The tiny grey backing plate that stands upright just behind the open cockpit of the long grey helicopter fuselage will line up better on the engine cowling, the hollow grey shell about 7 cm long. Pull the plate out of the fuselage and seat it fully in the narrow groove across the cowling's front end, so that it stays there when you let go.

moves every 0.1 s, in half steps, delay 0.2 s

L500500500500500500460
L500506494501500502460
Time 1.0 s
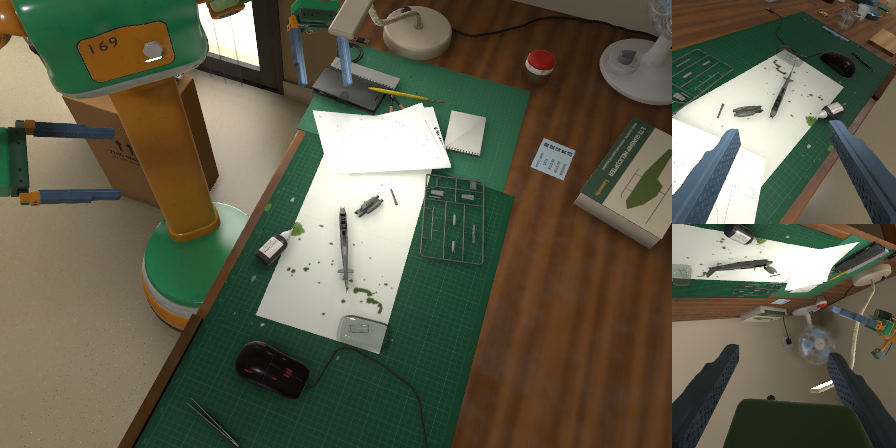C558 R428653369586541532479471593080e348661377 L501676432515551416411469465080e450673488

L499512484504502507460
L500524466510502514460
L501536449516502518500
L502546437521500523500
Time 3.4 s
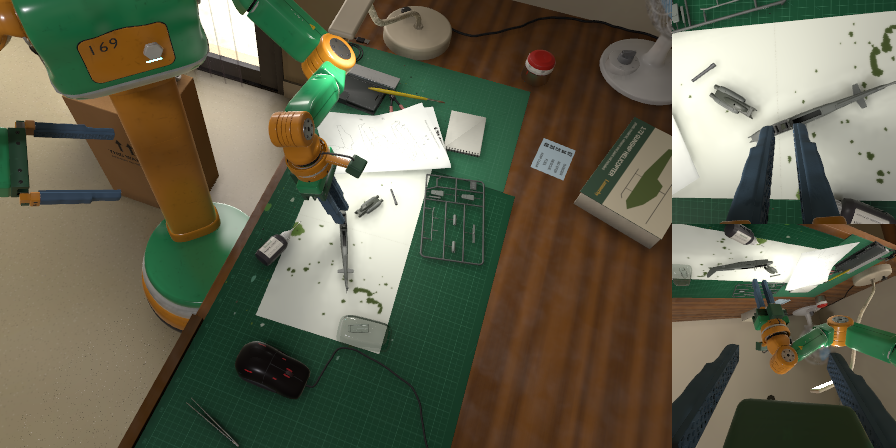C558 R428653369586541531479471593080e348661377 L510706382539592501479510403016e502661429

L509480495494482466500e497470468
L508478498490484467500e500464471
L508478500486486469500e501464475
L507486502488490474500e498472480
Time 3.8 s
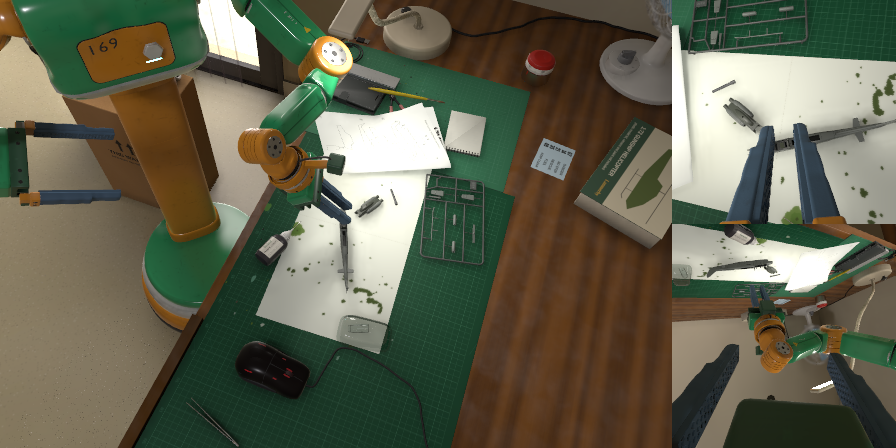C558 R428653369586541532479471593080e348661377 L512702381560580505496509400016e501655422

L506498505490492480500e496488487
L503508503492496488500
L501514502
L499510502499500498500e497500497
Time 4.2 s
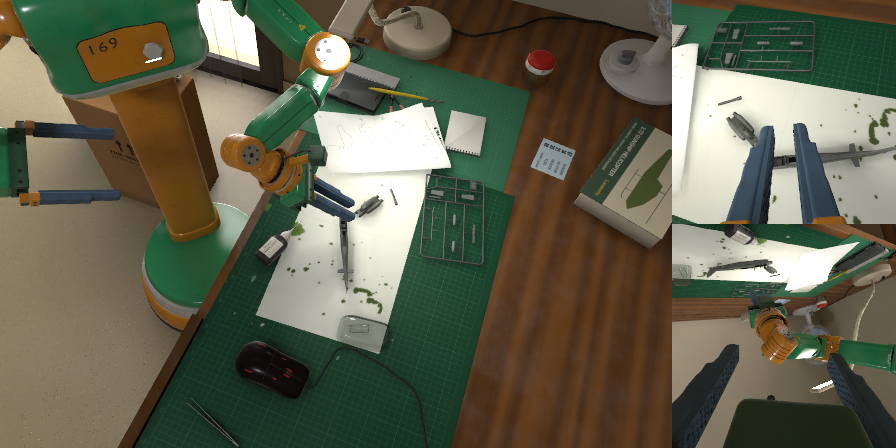C558 R428653369586541532479471593080e348661377 L513701381572570503503501400016e500652420

Le499494496
hold
hold
L501502502
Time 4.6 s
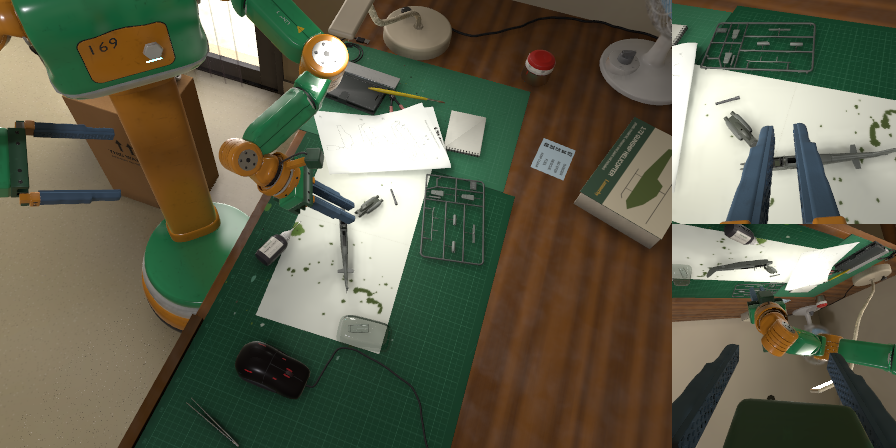C558 R428653369586541532479471593080e348661377 L513702381572569503503500400016e500652419

hold
L499502502
L497508505
L495520506e497502497
L493534506498498501500e493502492
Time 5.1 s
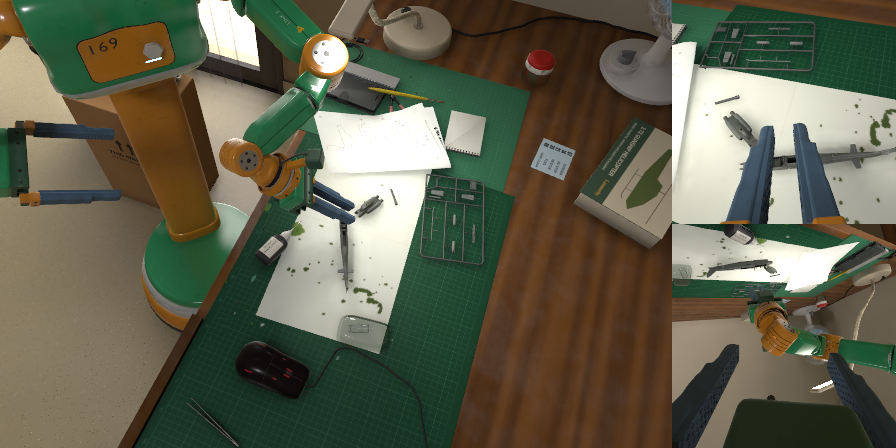C558 R428653369586541532479471593080e348661377 L513703381572569503503500400016e500652419

L493540504e491504490
L495538504e489504491
L497532505e491500490
L499522504e493498492
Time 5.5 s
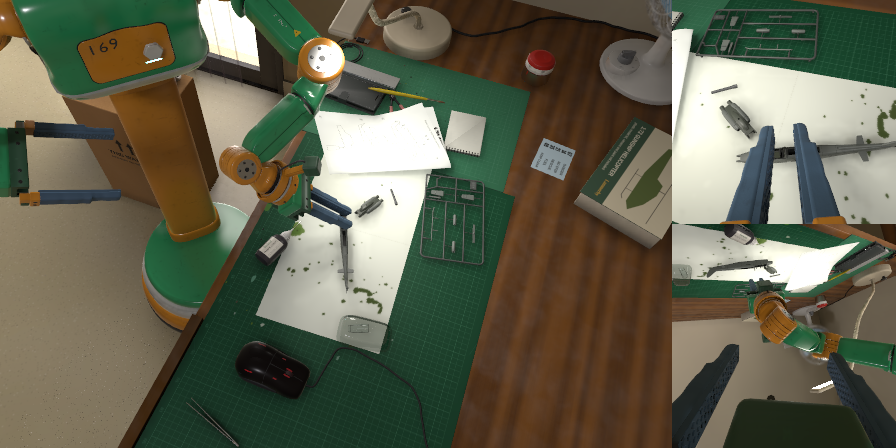C558 R428653369586541532479471593080e348661377 L512710381572569503504500400016e498653417

L499514502e496498495
hold
hold
L501500502
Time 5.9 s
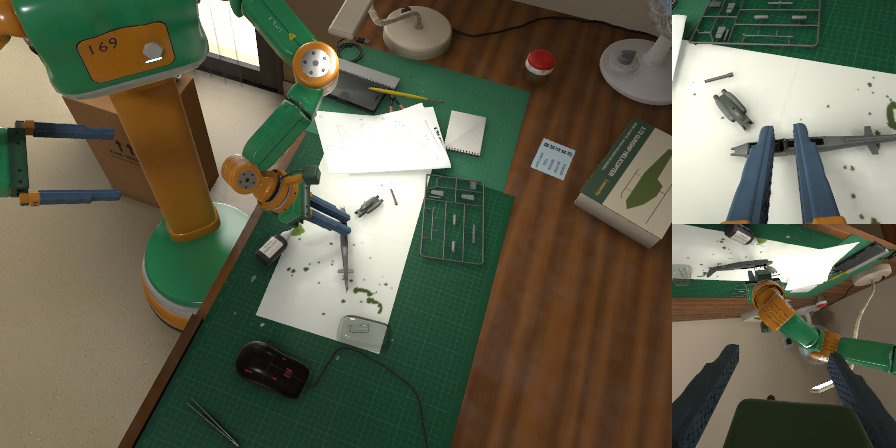C558 R428653369586541532479471593080e348661377 L511715382572569503504500400016e497653416

hold
hold
L501500504
hold
hold
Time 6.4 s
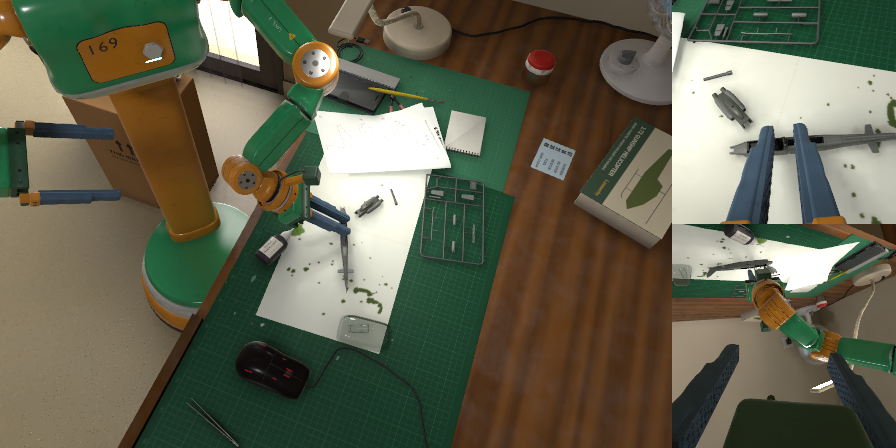C558 R428653369586541532479471593080e348661377 L511715382572570503504500400016e497653417

L499500502500500500495
hold
L501498502500500500497
hold
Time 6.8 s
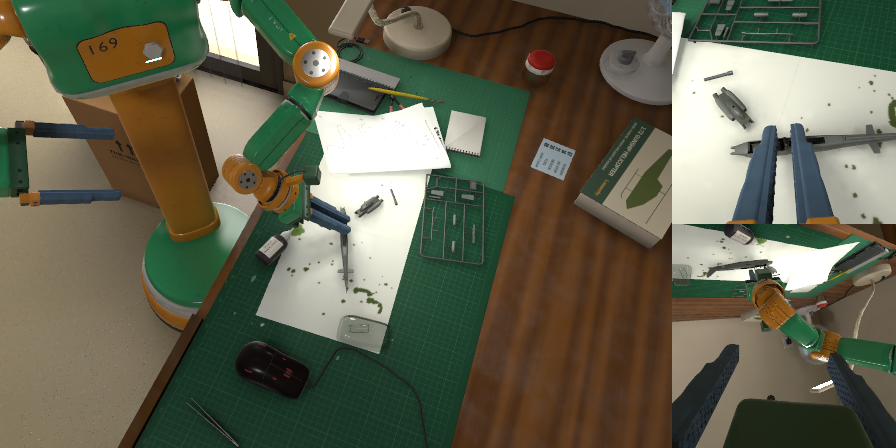C558 R428653369586541532479471593080e348661377 L511715382572570503504500400011e497653417

L501500502500500500497
hold
hold
hold
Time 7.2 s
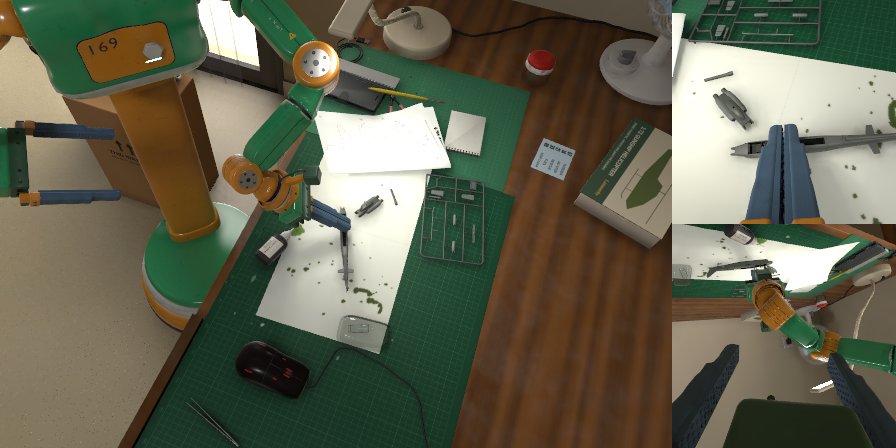C558 R428653369586541532479471593080e348661377 L512715382572569503504500400001e497652417

hold
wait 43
R501498502498500501492 L499494502
R502498499496500499500 L499490502e500490494
R504496499492500500500 L501484502e502482491
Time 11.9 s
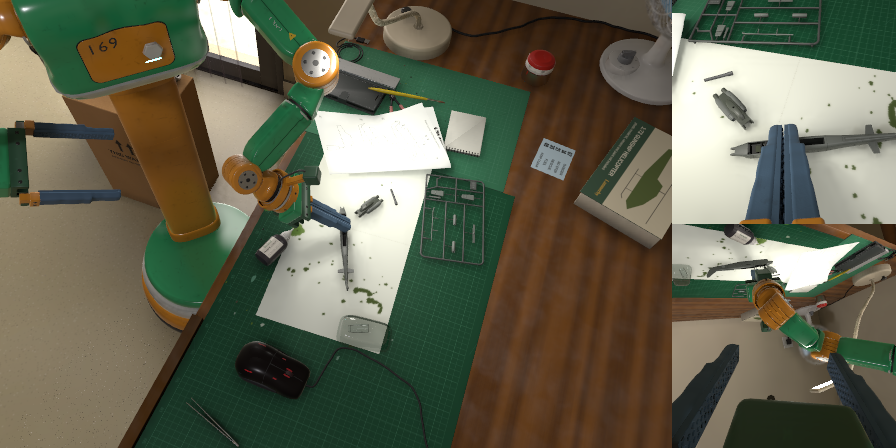C558 R428652369586541531479471594074e348661377 L511715382572569503504500400001e497652417

R503492497490498501500 L501478502e505480494
R505490494485498500500 L501474502
R508488493481498499500 L500472500
R510488493479498500500 L490468495499500504500
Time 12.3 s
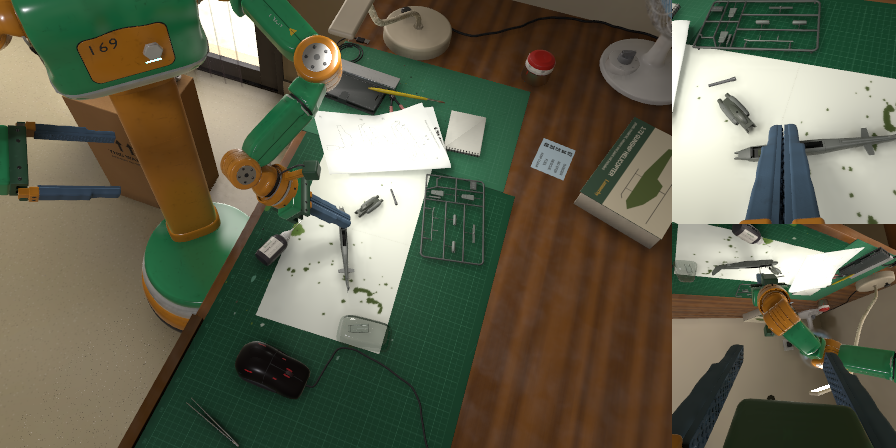C558 R429651368585543529479478595072e349660375 L511710382572570503504500400001e498648416

R510486491478498503500 L477468486499500511500e499472490
R507486489478498503500 L455482476499500519500e490472482
R509484489477496501500 L437500465498502528500e480484475
R509484489477496501500 L422512455496504535500
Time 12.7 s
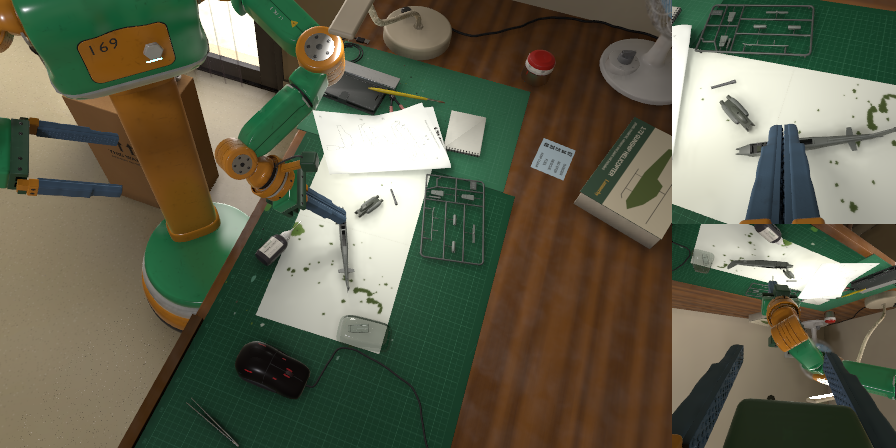C558 R431648366584549523477493597072e352656372 L506705379566575502504500400001e498644414

R509484489477498501500 L414518449495506539500
R509484489478498503500 L412520449493506540500
R510484491476496503500 L410518450491508540500
R510484491478496503500 L412512449489508539500
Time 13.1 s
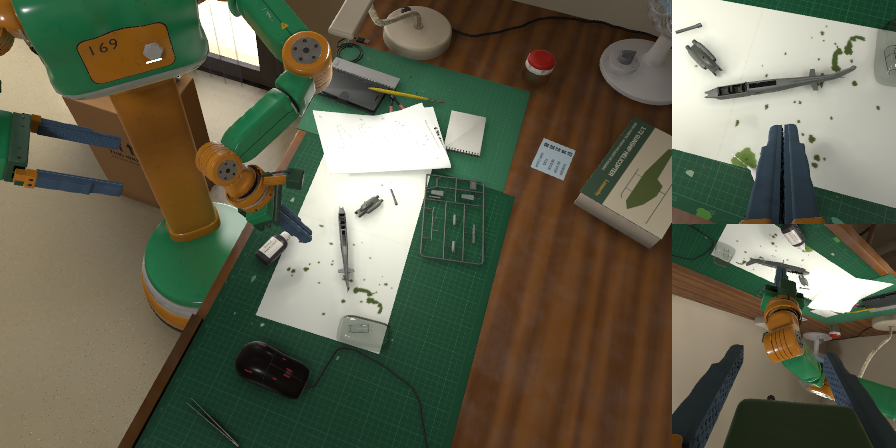C558 R433645363583554517475509596072e355653368 L489708368544590498501498400001e493644409

R510484491478496503500 L414506449487508539500
R510484491478496503500 L414500451487508539500
R509484489476496503500 L415496453485510540500
R509484489476494503500 L419492453484510538500
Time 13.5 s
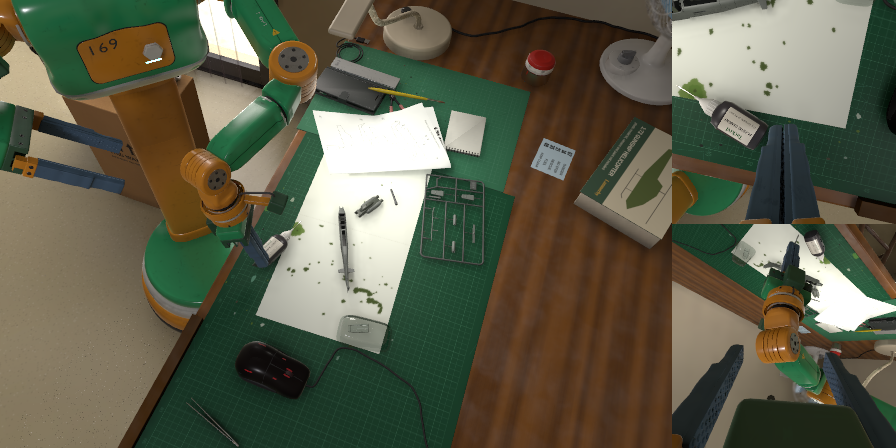C558 R435642360581558511471523593072e358649366 L473709359521597491497491400001e489645407

R510484491478494503500 L422486455482508539500
R512484490478496504500 L424480456482508539500
R510484491478496504500 L429474459480508537500
R509484489476494505500 L434468459477508536500
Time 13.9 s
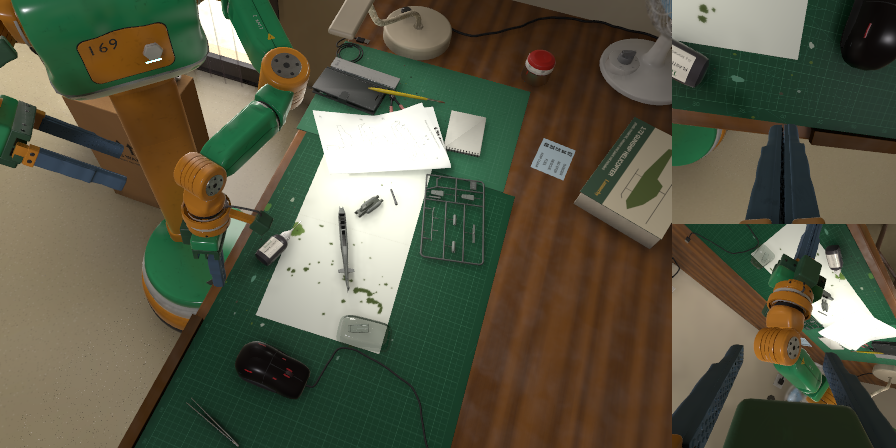C558 R437639357579562503467538586072e362644363 L453706347490597479494479402001e484647405

R509484489476494505500 L438464462477506536500
R510484491478496504500 L443460465477506536500
R509482489478496504500 L448454466477506534500
R509484489479494506500 L453450470474506533500
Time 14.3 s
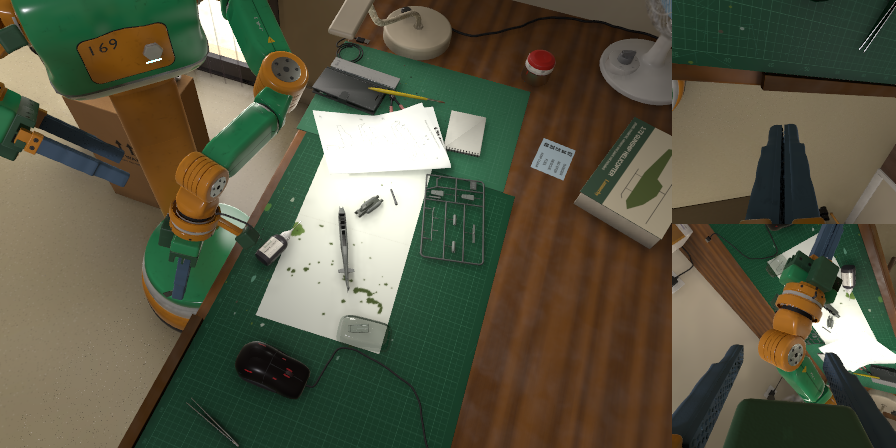C558 R439635354576565495462551577072e366639361 L440698339464587467497463407001e484649405

R509484489477494507500 L460446472474504533500
R510482491477494507500 L468440476472504533500
R510482491479494506500 L473436479472502533500
R510482491479494506500 L480434483472502531500
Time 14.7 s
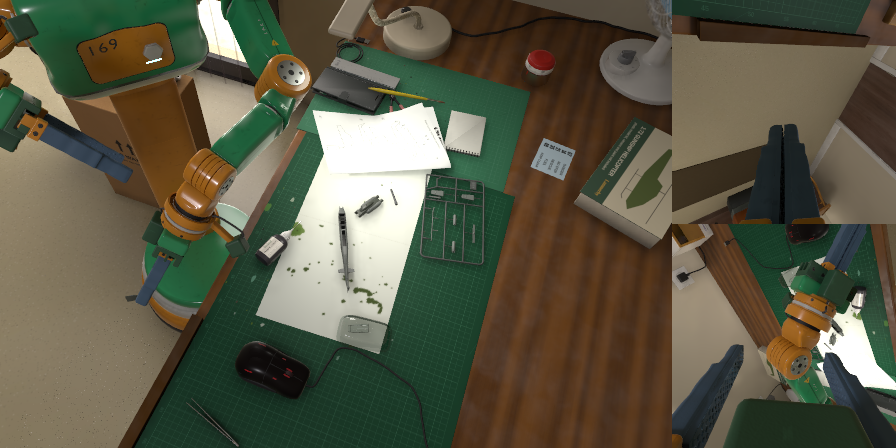C558 R441632351573567488455560566072e369634361 L431687332444569454504448415001e485651407

R509484489479494506500 L487432485472500531500
R509482489477494507500e501470502 L495430489472500531500
R507482489477496507500e501472502 L500428494471498530500
R507482489479496506500 L508426498471496530500
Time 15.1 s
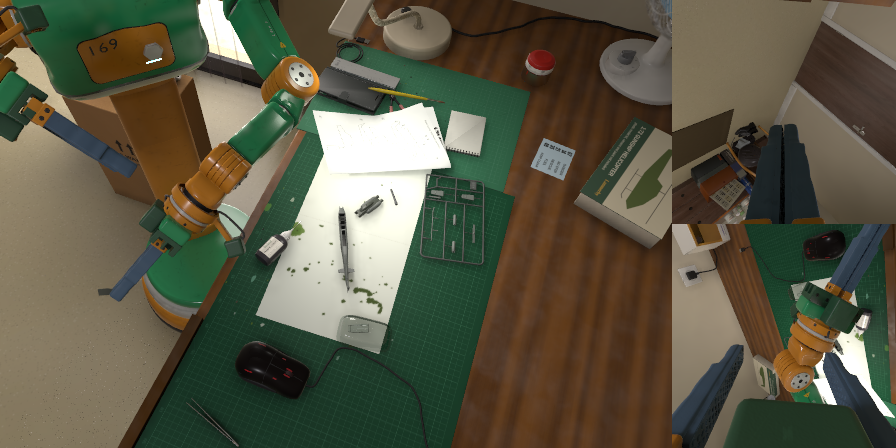C558 R443629349570569482450566556072e372630360 L428674329432548444516435425001e487654409

R507482489480494508500 L515424502471496530500
R509482489480494508500 L523424506471494528500
R509482489480494508500 L530422510471494528500
R509482489478494511500 L538422516471492528500
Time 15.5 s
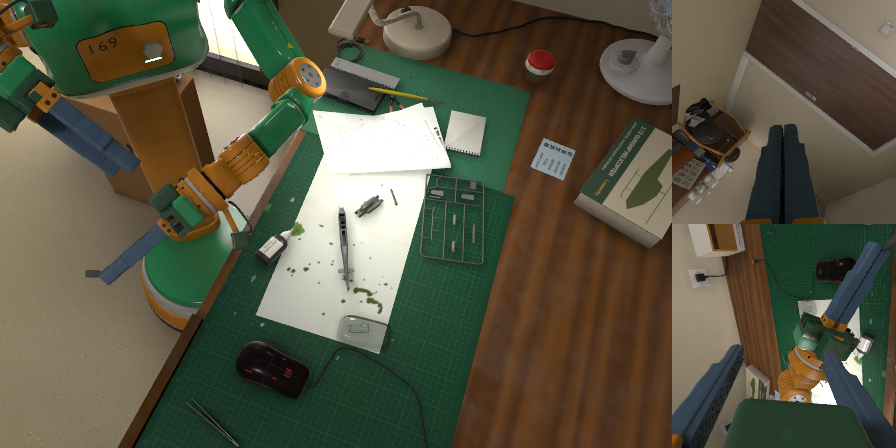C558 R445624346567570473443571541072e374623361 L432656328427517434534426442001e490660415

R507482489478494511500 L546422520471490528500
R506482492481494508500 L553424524471490528500
R506484492483494507500 L558426526471490528500
R504488493485496507500 L561432530475488526500
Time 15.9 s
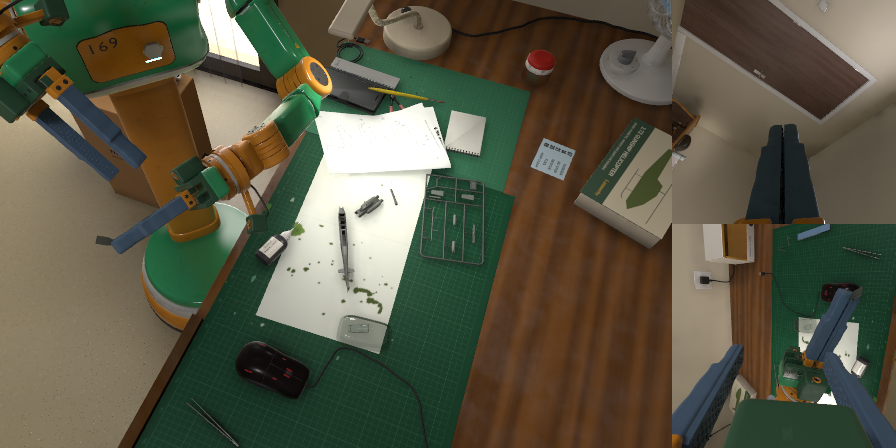C558 R446621344563570467436571530072e377620362 L440642331430493429550424459001e492664420

R503490495489498505500 L557442529477488521500
R501492498492498502500 L545456524482490516500
R502494499494498502500 L530472518487494512500
R500498500 L514486511
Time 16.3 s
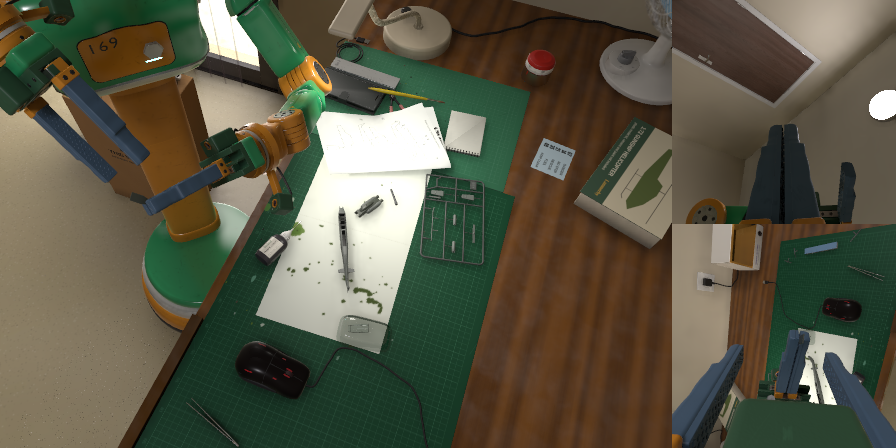C558 R448618342561570462432570521072e379616363 L454628338440468427566428478001e492670427

hold
hold
hold
hold
hold
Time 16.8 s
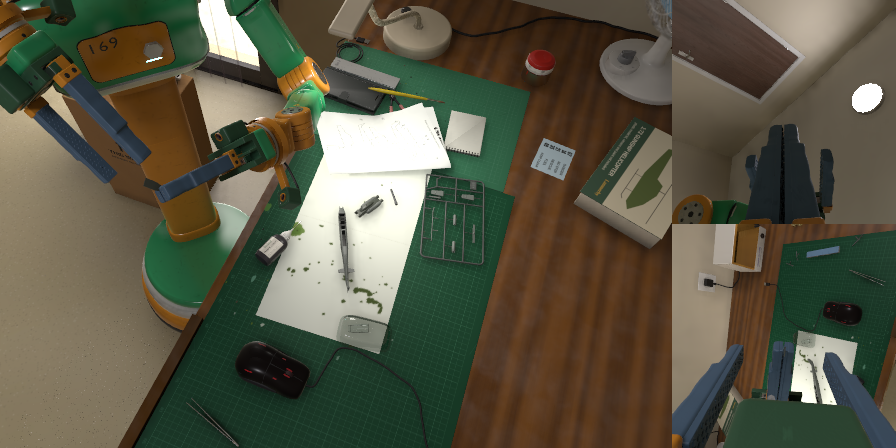C558 R448618342561570461432570520072e379616363 L455626339441464427568429480001e491671428

L497498503
R497500505
hold
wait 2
R502502499500500500460
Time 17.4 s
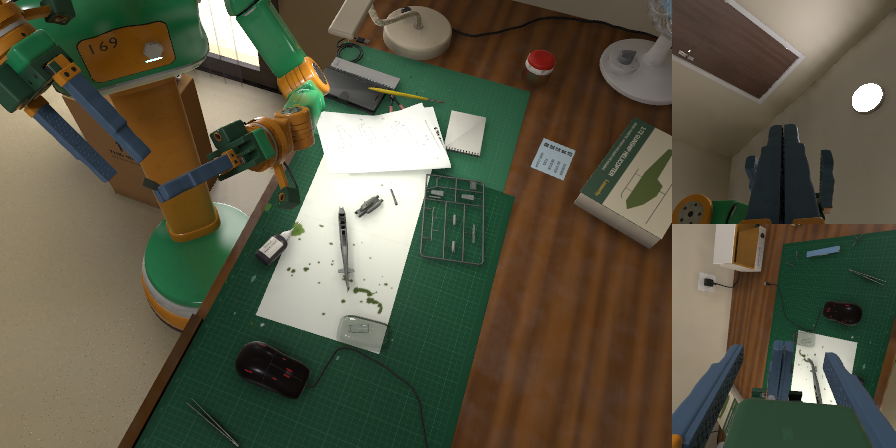C558 R448618342561569461432570519072e379616363 L455626339441464427568429480001e491671428

R504508499499500498460
R508514498499502498460
R511516497499502498481
R513516494
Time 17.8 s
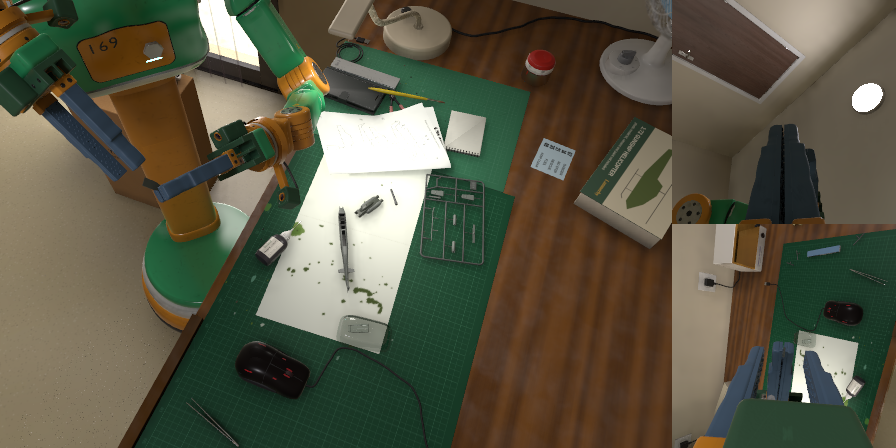C558 R449620341561569461432571520017e379618362 L455626339441464427568429480001e491671428

R513514494
R509512495
R506508498
hold
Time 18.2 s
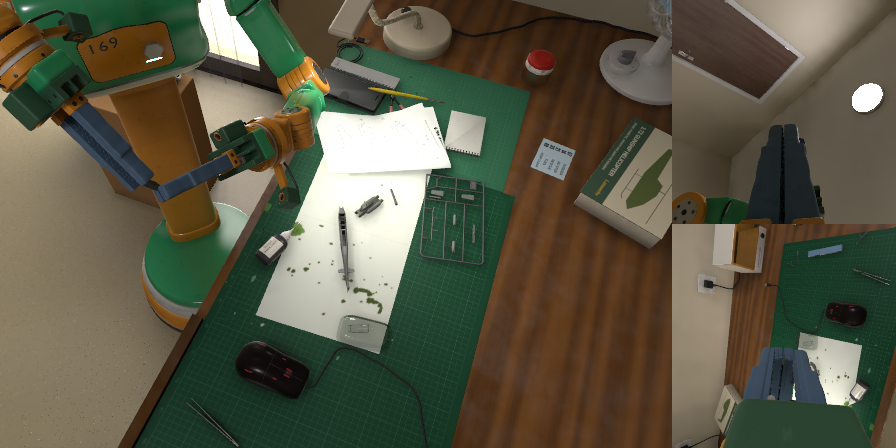C558 R452623339561569461433571520016e380619362 L455626339441464427568429480001e491671428

hold
hold
R499500502500500500495
hold
R499500502500500500496
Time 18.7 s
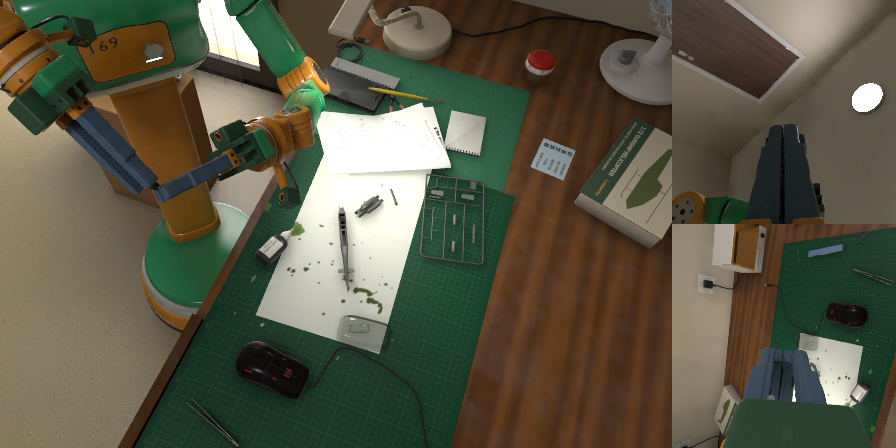C558 R452623339561569461433571520013e380620362 L455626339441464427568429480001e491671428

hold
R497498503500500500497
hold
hold
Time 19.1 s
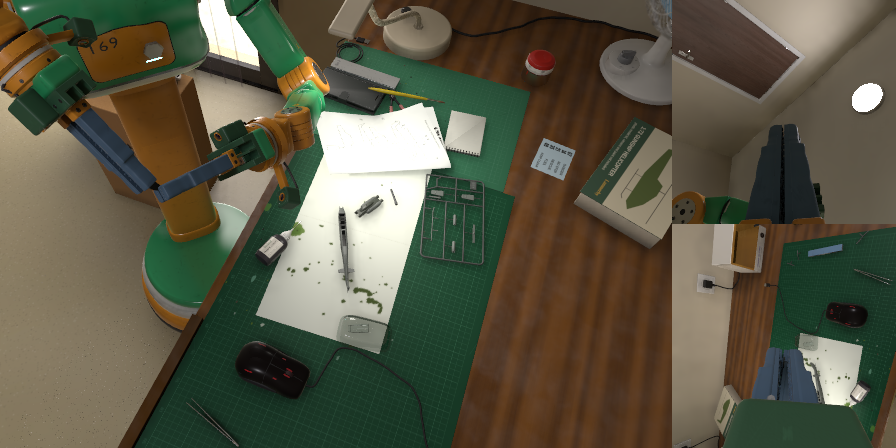C558 R452623339561569461433571520001e380620362 L455626339441464428568429480001e491671428

R499500502 L499500502
hold
hold
hold
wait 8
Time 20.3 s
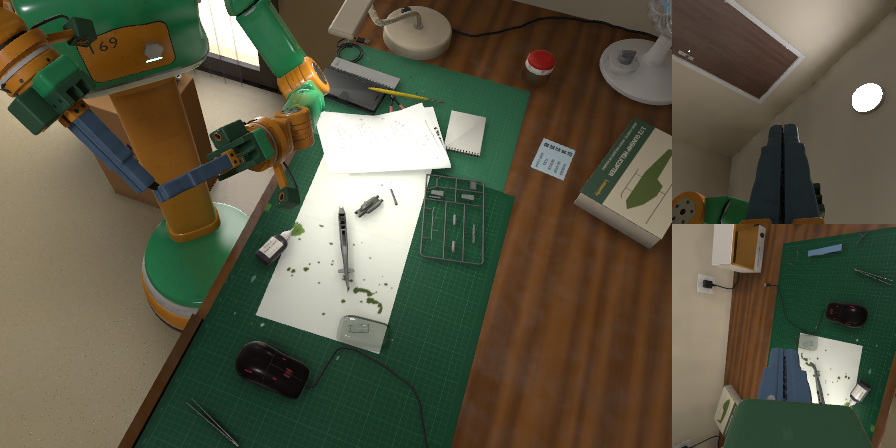C558 R452623339561569461433571520001e380620362 L455626339441464427568429480001e491671428

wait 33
L499500502500500500523
hold
hold
hold
hold
hold
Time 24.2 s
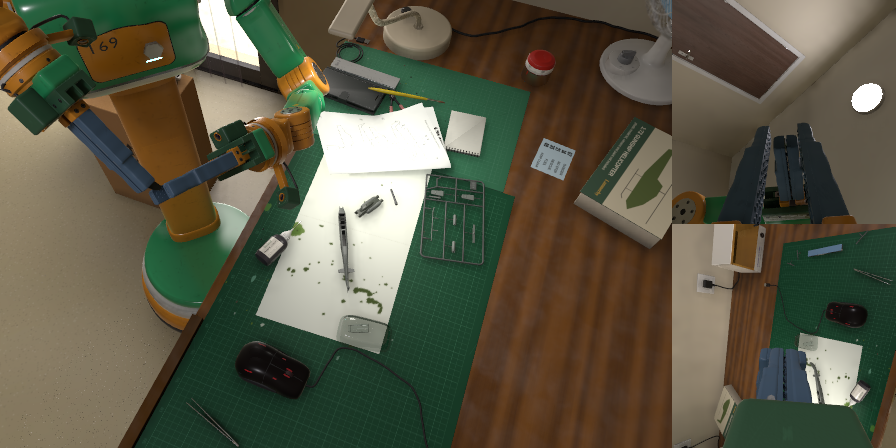C558 R452623339561569461433571520001e380620362 L455626339441464427568429480023e491671428

L501500504
L507506508
L512512517498500499500
L513516529494502495500
L507520544490506488500
R499500502498498501500 L496522557484510482500
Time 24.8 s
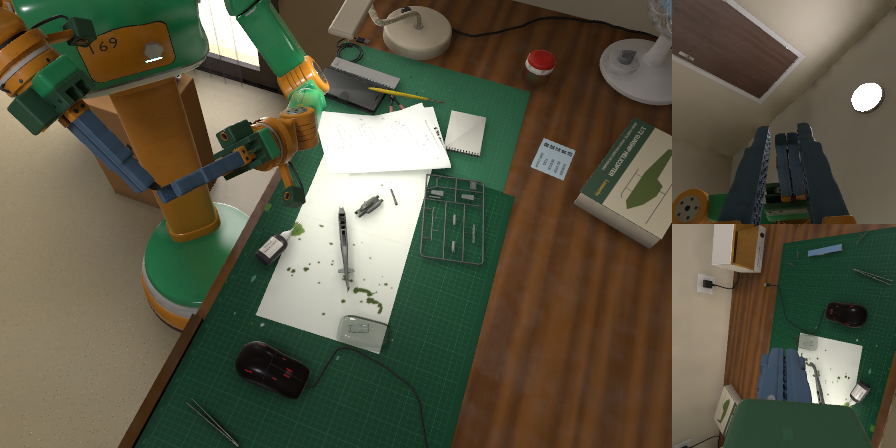C558 R452623339561569461433571520001e380620362 L458629342441464428567428481023e491673431

R501502504499496502500 L487524567480512477500
R501502504497492503500 L480526571477514473500
R502504506495490506500 L478530571476516470500e497514524
R502504506495488506500 L480534571476518470500
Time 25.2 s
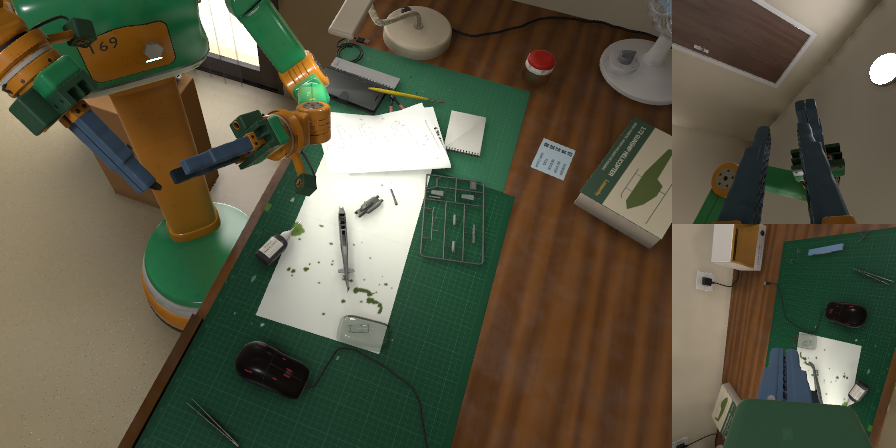C558 R452624340561569462431570517001e381620362 L456634355430465437553416487023e491676439

R504506507494486508500 L481540570478516469500
R504506507494484508500 L485542569478516469500
R505508509492482509500 L487546569478516467500
R505508509493482511500 L491550567476516468500
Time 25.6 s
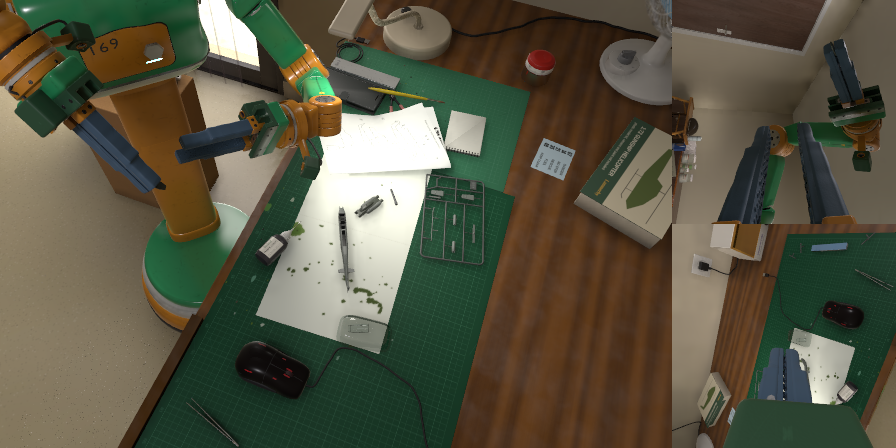C558 R454625341561571466426567507001e382620362 L453643369418474450532405497023e491678445

R505508509493482511500 L496554562478516467500
R505508509492482509500 L499558561478516467500
R504508507492482509500 L505560557479514466500
R504508507493482511500 L508562554479514466500
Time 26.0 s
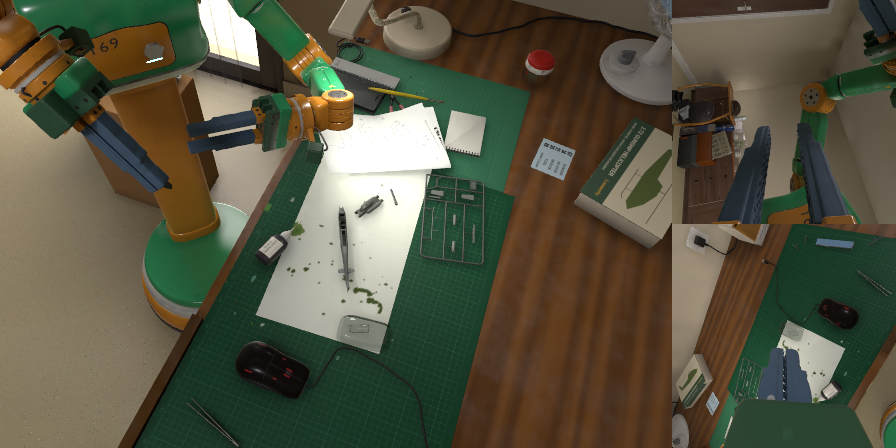C558 R455627342560574470421561493001e383619362 L453654382409487461510401511023e492677452

R504508507493482511500 L513564550479514466500
R505508509492480509500 L518564545479512466500
R505508509492480509500 L525566541479512465500
R504508507492482509500 L528566538479512465500
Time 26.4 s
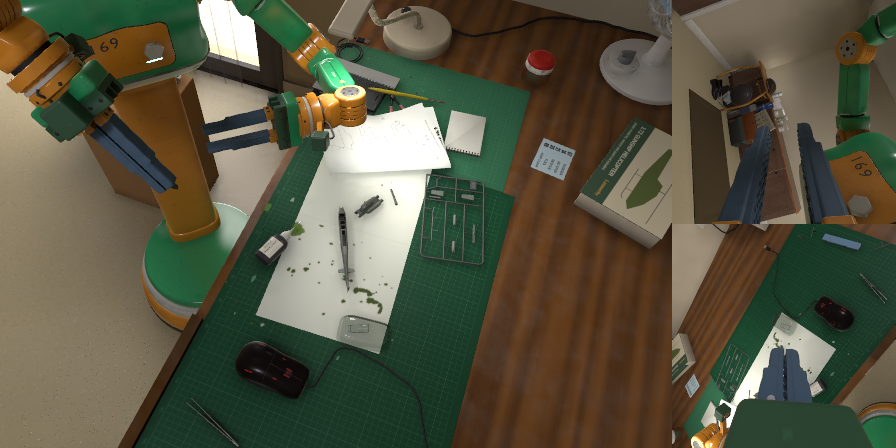C558 R457629344559577474419555478001e385619363 L456667392405504469488404525023e494676457

R504506507494482508500 L533566534479512465500
R504506507494482508500 L538566530481510464500
R502508508492482509500 L543564525481510464500e519480507
R502508508492480509500 L546562520479510465500e525472507
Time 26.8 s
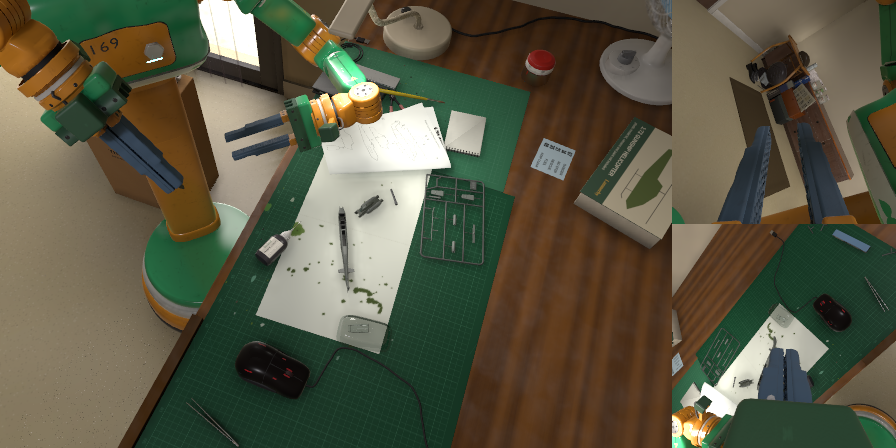C558 R458630345557579478420548465001e387618363 L464681399406523474468415541023e496673460

R502508508493480511500 L552560514479508465500e525472505
R504508507493482511500 L557556510479506465500
R504508507492482509500 L560552505479506465500
R502508508494480508500 L563550502478506463500
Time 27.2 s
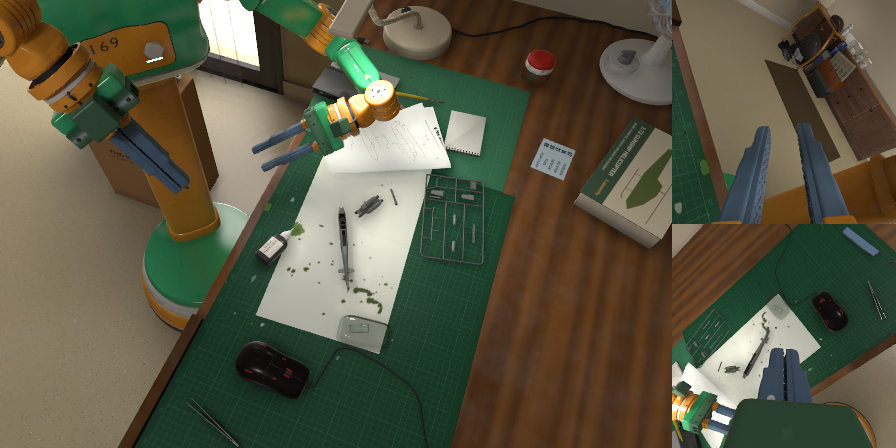C558 R460632346553582481422539451001e390617364 L475694402413541474452432555023e501668461

R502508508494480508500 L568546496478506463500
R502508508492482509500 L570542491479506465500
R502508508492482509500 L574536488479504465500
R502508508494482508500 L577530485479504465500
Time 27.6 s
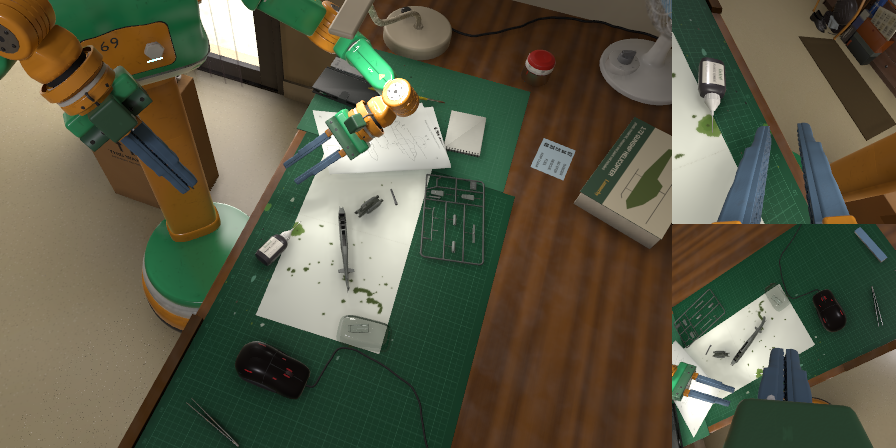C558 R461634347551585485427533440001e392617365 L488702401422555470441452566023e502667460

R502506506494482508500 L580524480477504465500
R502506506494484508500 L579520476477502465500
R502504506495486506500 L572518476479502466500
R499504504497488505500 L562516477481502472500
